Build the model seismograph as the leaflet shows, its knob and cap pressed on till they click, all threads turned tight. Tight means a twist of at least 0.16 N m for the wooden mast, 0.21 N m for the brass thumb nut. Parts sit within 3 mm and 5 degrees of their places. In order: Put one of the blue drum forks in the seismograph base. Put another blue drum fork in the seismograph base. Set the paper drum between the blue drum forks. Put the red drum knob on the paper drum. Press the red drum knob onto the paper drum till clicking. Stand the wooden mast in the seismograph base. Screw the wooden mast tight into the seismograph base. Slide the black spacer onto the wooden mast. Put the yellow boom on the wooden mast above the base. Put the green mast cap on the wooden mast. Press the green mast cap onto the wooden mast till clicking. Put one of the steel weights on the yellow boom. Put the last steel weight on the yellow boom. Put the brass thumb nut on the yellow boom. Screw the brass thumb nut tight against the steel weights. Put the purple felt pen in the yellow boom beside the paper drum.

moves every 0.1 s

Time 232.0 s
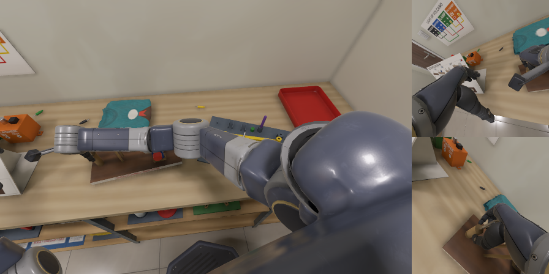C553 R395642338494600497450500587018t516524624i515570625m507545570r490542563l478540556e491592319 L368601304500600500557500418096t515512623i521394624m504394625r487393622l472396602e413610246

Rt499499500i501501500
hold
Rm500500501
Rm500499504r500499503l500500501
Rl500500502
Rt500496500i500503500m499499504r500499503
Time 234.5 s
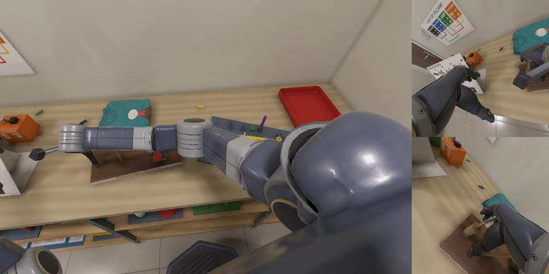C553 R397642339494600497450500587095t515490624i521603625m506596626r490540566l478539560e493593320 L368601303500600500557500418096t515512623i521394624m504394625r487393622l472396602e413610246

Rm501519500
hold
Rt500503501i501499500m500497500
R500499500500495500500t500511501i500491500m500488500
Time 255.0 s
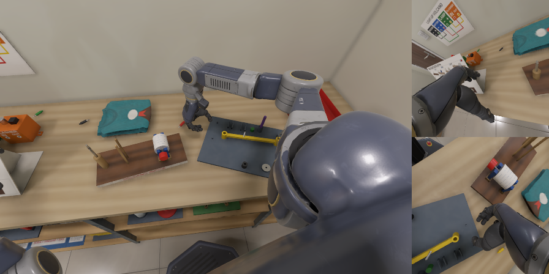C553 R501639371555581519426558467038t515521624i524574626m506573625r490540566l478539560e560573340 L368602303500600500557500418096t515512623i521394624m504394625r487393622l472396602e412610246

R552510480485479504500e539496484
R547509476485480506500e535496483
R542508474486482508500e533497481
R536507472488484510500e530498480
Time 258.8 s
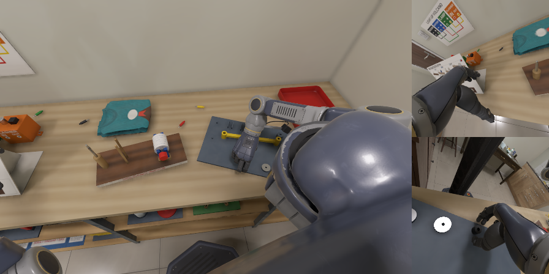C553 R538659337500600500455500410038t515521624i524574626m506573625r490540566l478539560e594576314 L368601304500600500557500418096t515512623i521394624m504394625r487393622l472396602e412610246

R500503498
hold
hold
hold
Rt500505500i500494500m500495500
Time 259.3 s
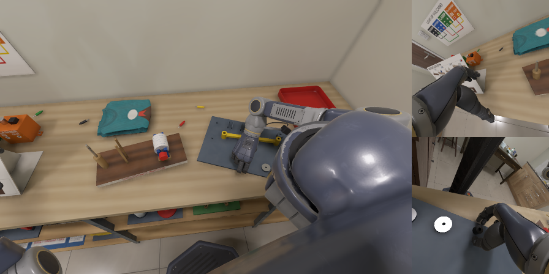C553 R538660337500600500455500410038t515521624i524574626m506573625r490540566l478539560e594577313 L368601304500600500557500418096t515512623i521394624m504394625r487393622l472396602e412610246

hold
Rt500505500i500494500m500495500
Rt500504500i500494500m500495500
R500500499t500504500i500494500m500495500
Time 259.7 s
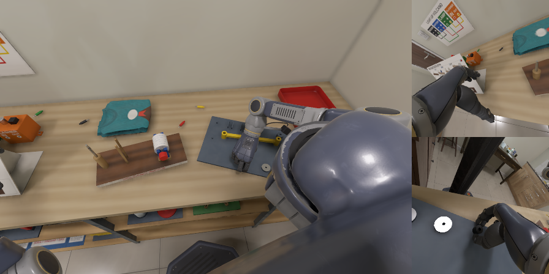C553 R538660337500600500455500410025t515526624i524566626m506567625r490540566l478539560e594577313 L368601304500600500557500418096t515512623i521394624m504394625r487393622l472396602e412610246

Rt500504500i500494500m500495500
Rt500504500i500494500m500495500
Rt500504500i500494500m500495500
R500499499t500499500i500499499m500495500
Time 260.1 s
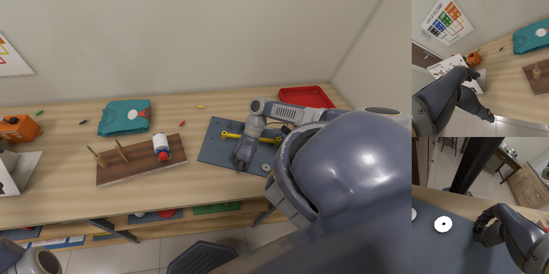C553 R538660337500600500455500410016t515529625i524560626m506561625r490540566l478539560e594577313 L368601304500600500557500418096t515512623i521394624m504394625r487393622l472396602e412610246

Rm500498500
Rt501507498i499495498m500499499l501500499
Rt501513497i499492499m500498499r500500497l501500497
Ri499493499
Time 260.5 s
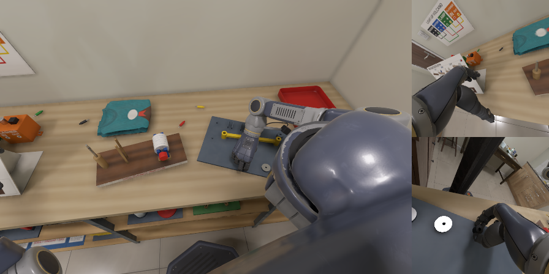C553 R538660337500600500455500410015t515530624i525559626m506559625r490540565l479539559e594577313 L368601304500600500557500418096t515512623i521394624m504394625r487393622l472396602e412610246

Rm500497498r500500497l501500497
Rt501510498r500500497l501500497
Ri498493498
Rr500500497l500500498
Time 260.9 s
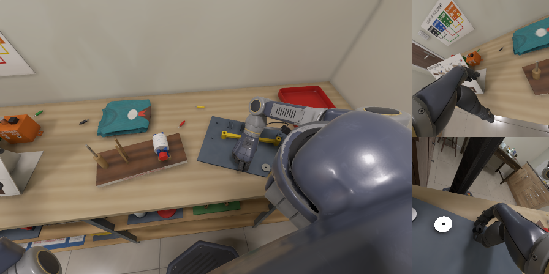C553 R538660337500600500455500410014t515530625i525559626m506559625r490540561l479539555e594577314 L368601304500600500557500418096t515512623i521394624m504394625r487393622l472396602e412610246

Rr500501497l500500498
Rt502511497i498492497l500500498
R499496499r500501498l500501498
R499489499
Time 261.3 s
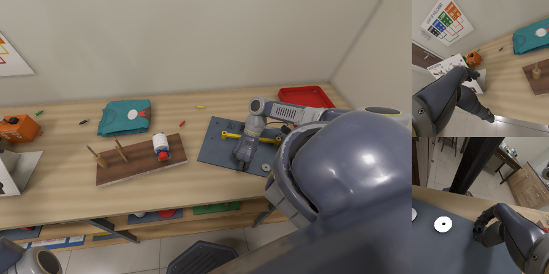C553 R538659337500600500455500410014t515530625i524559626m506559625r490541558l479540553e594577314 L368601304500600500557500418096t515512623i521394624m504394625r487393622l472396602e412610246

R496480497t502512497r500501498l500501499
R490474495500502500500l500501499e503487501
R480474492500504500500r499501499e501489503
R468478487500506500500r499502499l500501499e497495506
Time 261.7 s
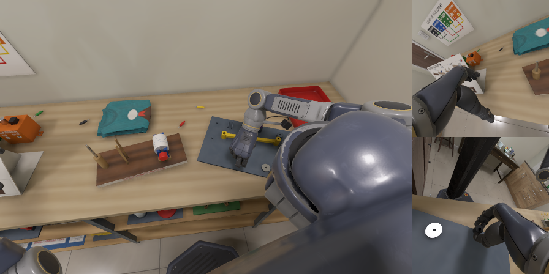C553 R535647334500600500453500412014t515530625i524559626m506559625r490542556l478541551e597569312 L370599301500600500558500418096t515512623i521394624m504394625r487393622l472396602e415608244

R457480483500507500500i498491497e493499510
R450480481500508500500t502513496e488501515
R446480480500509500500e486500518
R446480479500509501500e481500521
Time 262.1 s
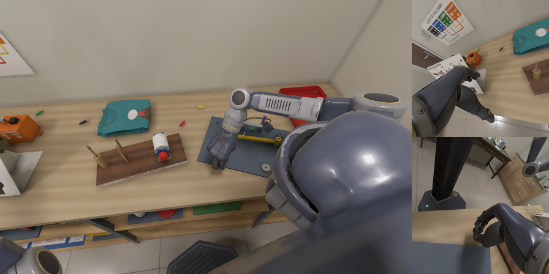C553 R512641328501600500442500418014t515530624i524559626m506559625r490543556l478542551e590572320 L368602304500600500557500418096t515512623i521394624m504394625r487393622l472396602e412611246

R446479480500509501500e476499524
R446479481500510501500e473498525
R445480483500510501500e465495528
R444480486500509500500
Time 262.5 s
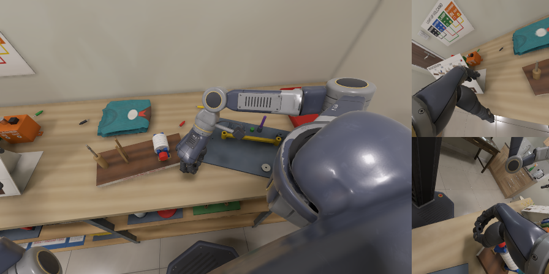C553 R490629318500600500432500427014t515530624i524559626m506559625r490543556l478542551e580567330 L370599301500600500558500418096t515512623i521394624m504394625r487393622l472396602e415608244

R443480490501509500500
R442480496501510501500e452491524
R443480501500510501500e451489520
R443480506500510501500e450488516
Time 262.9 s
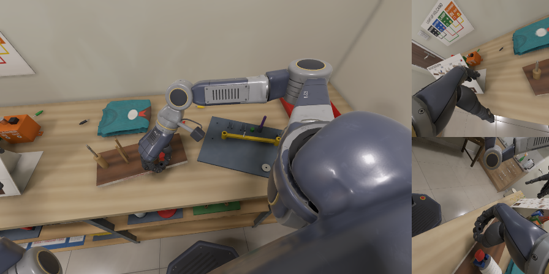C553 R464620315501600500422500437014t515530624i524559626m506559625r490543556l478542551e559562341 L370599301500600500558500418096t515512623i521394624m504394625r487393622l472396602e415608243

R443480510501509501500e449487512
R444480513501509501500e449489507
R444480515500509501500e452488503
R445481516500509501500
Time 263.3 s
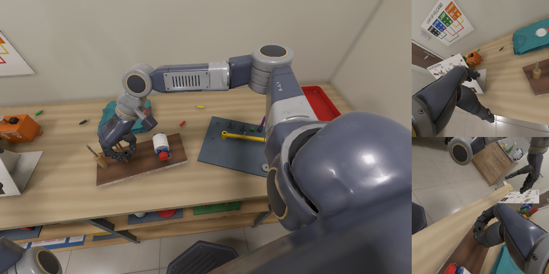C553 R437614323500600499414500449014t515530624i524559626m506559625r490543556l478542551e534559346 L368601303500600500557500418096t515512623i521394624m504394625r487393622l472396602e412610246

R446482516501509500500
R446481516501509500500
R448484516501508501500e452492488
R453489515501508501500e457494485
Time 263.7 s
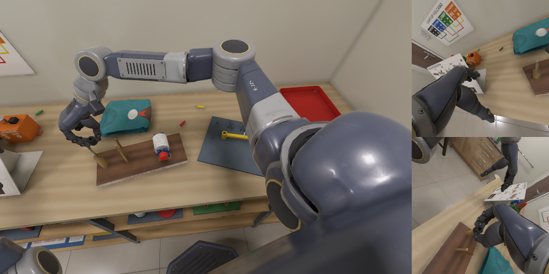C553 R412606330501600499408500461014t515530624i524559626m506559625r490543556l478542551e512555342 L368601303500600500557500418096t515512623i521394624m504394625r487393622l472396602e413610246

R464501512501506501500e464500486
R477514508501504501500
R489520505
R497518503501501500500i498490497m500497500
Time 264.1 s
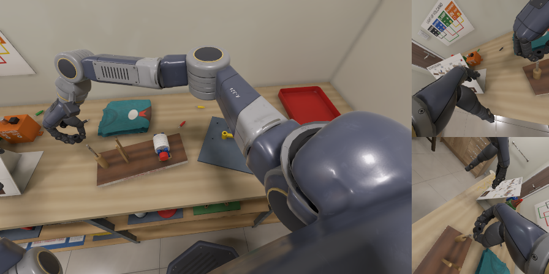C553 R403608331500600499406500466014t515530624i524559626m506559625r490543556l478542551e503555336 L371599301500600500558500418096t515512623i521394624m504394625r487393622l472396602e416608243

R500511501
R502507500
hold
R502501500
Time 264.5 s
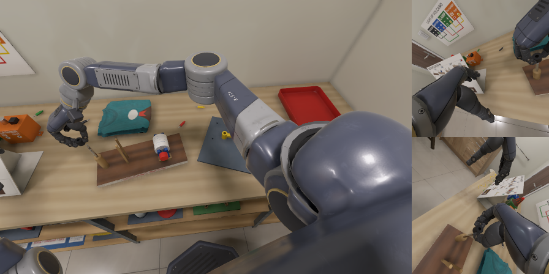C553 R402612331500600500406500467014t515531624i524559626m506560626r490543556l478542551e503557335 L371599301500600500558500418096t515512623i521394624m504394625r487393622l472396602e416608243

hold
Rt503512497i498489496
hold
R501499499
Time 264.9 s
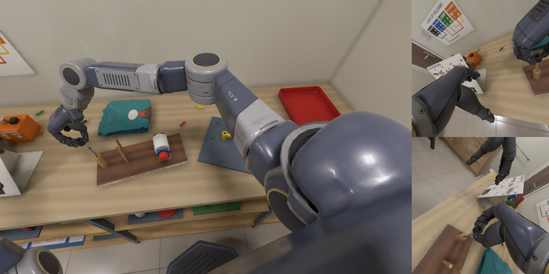C553 R402612331500600500406500467014t515530624i524559626m506559626r490543556l478542551e503557335 L371599301500600500558500418096t515512623i521394624m504394625r487393622l472396602e416608243

hold
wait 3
R502499500
R503499500
hold
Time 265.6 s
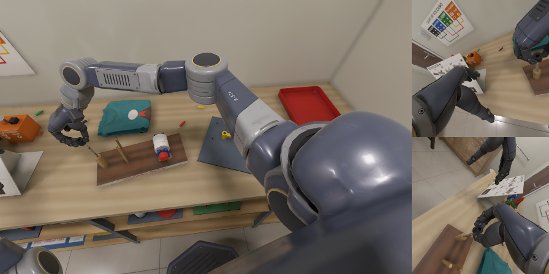C553 R402612331500600500406500467014t515530625i524559626m506559626r490543556l478542551e503557335 L371599301500600500558500418096t515512623i521394624m504394625r487393622l472396602e416608243

hold
hold
R501500500
R502502501499500501500
R502504501
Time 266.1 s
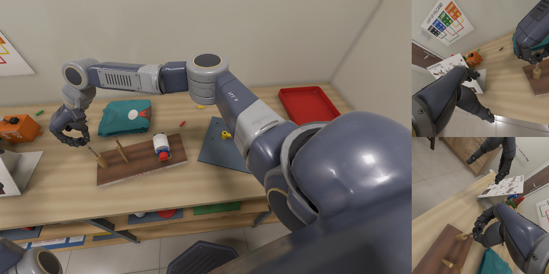C553 R403613332500600499406499467014t515530625i524559626m506559626r490543556l478542551e504558336 L371599301500600500558500418096t515512623i521394624m504394625r487393622l472396602e416608243

R502505502
R502504502499500501500
R502504501t501512497i498490497
R502505500
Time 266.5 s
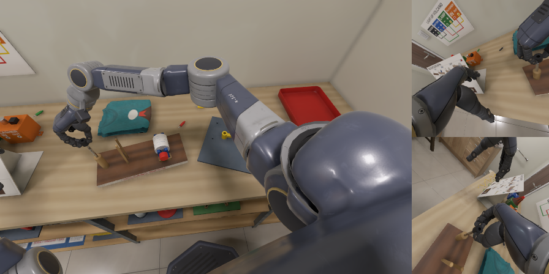C553 R403615333499600498406498467014t515530625i524559626m506559626r490543556l478542551e504560336 L371599301500600500558500418096t515512623i521394624m504394625r487393622l472396602e416608243

R501505499
R501504499
R501504499
R501504499
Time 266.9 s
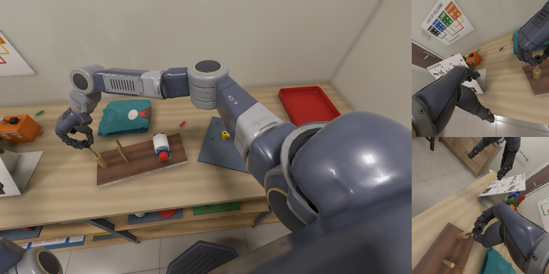C553 R403617333499600498406498467014t515530625i524558626m506559626r490543556l478542551e504561335 L371599301500600500558500418096t515512623i521394624m504394625r487393622l472396602e416608243

R502505499
R502505499
R501503499
R501501499
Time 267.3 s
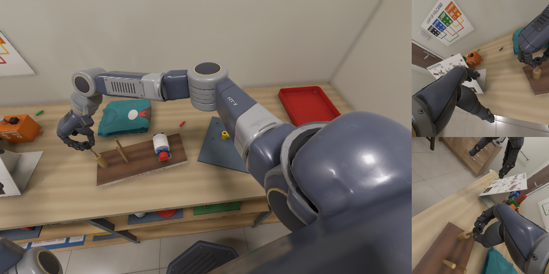C553 R403619332499600498406498467014t515530625i524558626m506559626r490543556l478542551e504562335 L371599301500600500558500418096t515512623i521394624m504394625r487393622l472396602e416608243

hold
hold
R502504500
R502510500e497502499
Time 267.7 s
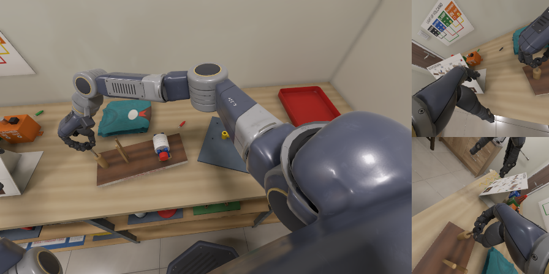C553 R403621333499600498406498467014t514530625i524558626m506559626r490543556l478542551e504563335 L371599301500600500558500418096t515512623i521394624m504394625r487393622l472396602e416608243

R501514499e497504498
R501515499t503512497e497508497
R502515499e497512496
R502515499e497511496
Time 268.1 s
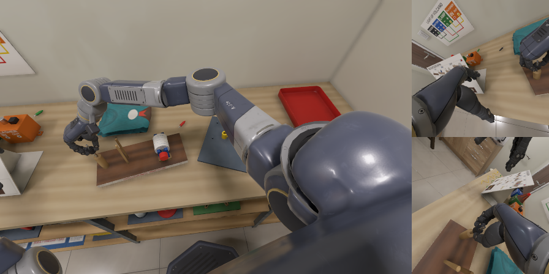C553 R401630335499600498405498467014t515530625i524558626m506559626r490543556l478542551e501569336 L368601303500600500557500418096t515512623i521394624m504394625r487393622l472396602e413611246

R502516499
R502517499
R501514499
R501510499
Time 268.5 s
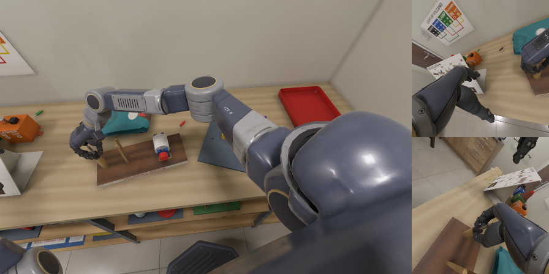C553 R403635333499600498406498467014t515530625i525558626m506559626r490543556l478542551e503570333 L371599301500600500558500418096t515512623i521394624m504394625r487393622l472396602e416608243

R502504499
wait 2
Rt502509498i498493497m500498499
Rt501503499i499498499m500499499
Rt500499500i500501500m500501500
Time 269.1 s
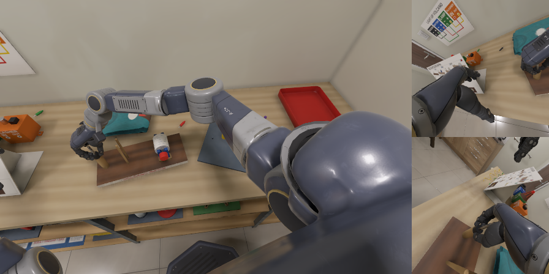C553 R403635333499600498406498467015t515529625i524559626m506560625r490543556l478542551e503571333 L371599301500600500558500418096t515512623i521394624m504394625r487393622l472396602e416608243

Rt500498500i500502500m500502500
Rt500497500i500503500m500503500
Rt500496500i500504500m500504500
Rt500490500i500514499m500512500r500498504l501498504
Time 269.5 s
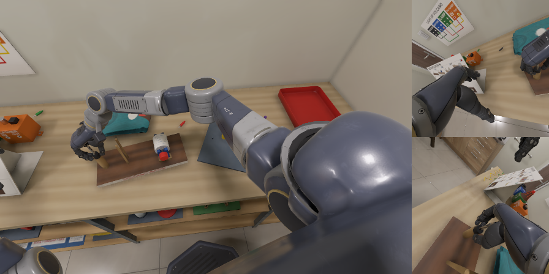C553 R403635333499600498406498467024t515525625i524564626m506564626r490543556l478542551e502571333 L371599301500600500558500418096t515512623i521394624m504394625r487393622l472396602e416608243

R501499499t500493500i499512499l500499503
Rt500496500i499507500r500498507l501498506
Ri500501500r500500504l500499503
Rr500500504l500500503
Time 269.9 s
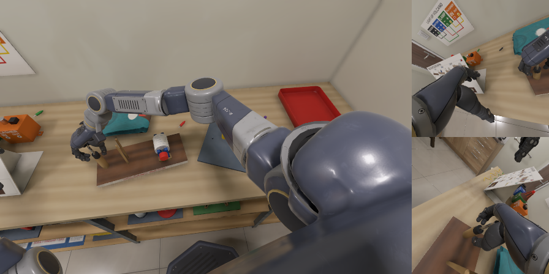C553 R403635333499600498406498467039t514520625i524573626m506574626r490541563l478539557e502571333 L371599301500600500558500418096t515512623i521394624m504394625r487393622l472396602e416608243

Rt501501500l500500502
Rr500500502
Rr500500502l501500501
R501498499l501500501
R501492499r500499501
R501485499
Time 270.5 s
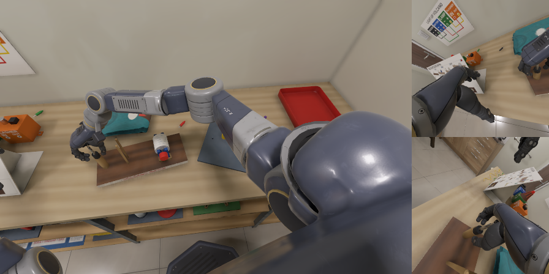C553 R403634332499600498406498467038t515520625i524573626m506574626r490541566l479539559e503570333 L371599301500600500558500418096t515512623i521394624m504394625r487393622l472396602e416608243

R501476500
R501469500e500482504
R502461500e501477505
R502456499e502477504
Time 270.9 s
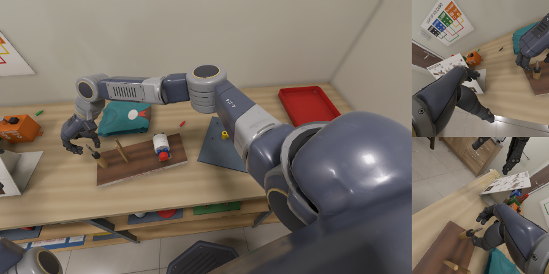C553 R403621333499600498406498467038t515520625i524573626m506574626r490540566l479539559e504563335 L371599301500600500558500418096t515512623i521394624m504394625r487393622l472396602e416608243

R501456499e499477502
R501461499
R501469499
R501476499
